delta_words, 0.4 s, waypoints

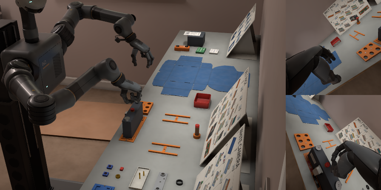R -68 812 1446, 0 100 0, 97 0 24, 0, tips 16 40 107, 24 51 108, 6 44 65, -13 42 58. L -27 779 1806, 0 100 0, -96 0 29, 54, tips 17 -12 124, 27 -82 125, 6 -82 125, -13 -40 67. Base. Camera 1789, -1 47 88, 100 3 0

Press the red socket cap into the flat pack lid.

R left 3 up 15 near 9 tipaway 0 open 30t500471508i503533509m500500507r500499508 L right 0 open 1t500501500i500500500m500500500r500499499 B500500500
